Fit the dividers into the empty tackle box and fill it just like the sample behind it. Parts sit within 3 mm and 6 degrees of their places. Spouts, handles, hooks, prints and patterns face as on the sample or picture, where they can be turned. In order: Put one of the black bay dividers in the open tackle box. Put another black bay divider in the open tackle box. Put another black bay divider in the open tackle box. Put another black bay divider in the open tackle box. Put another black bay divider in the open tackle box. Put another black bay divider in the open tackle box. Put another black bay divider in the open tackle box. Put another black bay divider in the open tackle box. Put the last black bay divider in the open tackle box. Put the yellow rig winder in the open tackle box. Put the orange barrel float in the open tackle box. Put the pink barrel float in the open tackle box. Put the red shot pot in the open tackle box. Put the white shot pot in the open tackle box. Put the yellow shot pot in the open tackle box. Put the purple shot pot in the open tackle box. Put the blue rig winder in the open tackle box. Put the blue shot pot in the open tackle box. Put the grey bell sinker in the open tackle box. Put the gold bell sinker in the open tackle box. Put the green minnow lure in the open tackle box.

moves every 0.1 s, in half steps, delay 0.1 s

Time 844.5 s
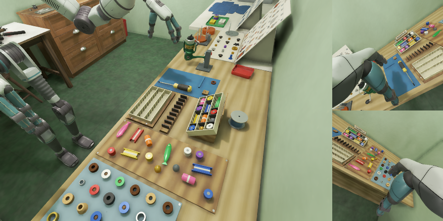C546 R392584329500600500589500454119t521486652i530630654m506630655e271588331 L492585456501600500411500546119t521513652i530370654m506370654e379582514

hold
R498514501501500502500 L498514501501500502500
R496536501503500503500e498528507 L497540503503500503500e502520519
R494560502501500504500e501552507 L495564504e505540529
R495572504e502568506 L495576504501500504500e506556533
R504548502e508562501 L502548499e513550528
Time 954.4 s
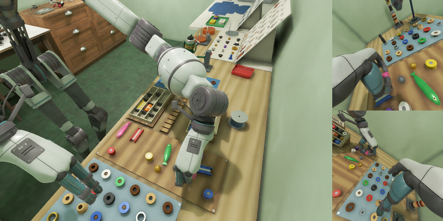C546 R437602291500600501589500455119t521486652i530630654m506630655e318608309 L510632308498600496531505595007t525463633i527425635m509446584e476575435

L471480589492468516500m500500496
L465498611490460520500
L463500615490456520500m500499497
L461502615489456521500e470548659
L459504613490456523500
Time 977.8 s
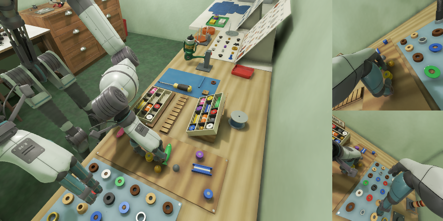C546 R437602291500600500589500455119t521486652i530630654m506630655e318608309 L480642326504600498408505538015t524467633i525417636m509446592e441612450

Li501505500
Lt500498500i501505500
Lt500497500i500502500
Lt500500499i500501499
Lt500498499i500503498m500500498
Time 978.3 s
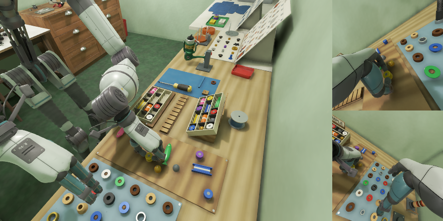C546 R437602291500600500589500455119t521486652i530630654m506630655e318608309 L480642326504600498408505538011t524465634i526422636m509446592e441612450

Lt501496498i501506497m500501496
Li501505498
L500496500t500495498i501506498m500500496
L500474500m500500496
L499450506m500500496e517490499
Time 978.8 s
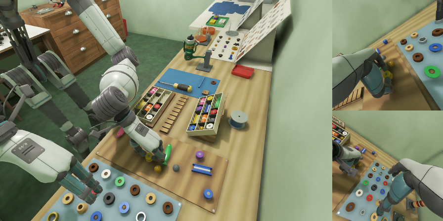C546 R437602291500600500589500455119t521486652i530630654m506630655e318608309 L480642326504600498408505538009t525465633i527423635m509446588e441612450

L502448539500502500500m500500496
L509464579
L512482610500502500500m500500496
L511492621e507504616
L512500625500502500500e506498625
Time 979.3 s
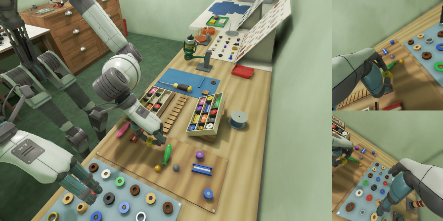C546 R437602291500600501589500455119t521486652i530630654m506630655e318608309 L481632343505600498408505540009t524464633i526423635m509446582e445613468

L512502623501504502500m500499498e503492627
L514504624e498488626
L512502625503502500500e496480628
L512502625e493474630
L511500624500502500500e490466630
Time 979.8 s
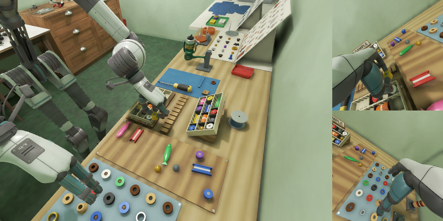C546 R437602291500600501589500455119t521486652i530630654m506630655e317608309 L484632372505600498409505542010t524464633i526423635m509445579e445610495

L512500623500502500500e487456632
L512500623e484444632
L512502623503502500500e483434630
L511506618e482428626
L509512595500502500500
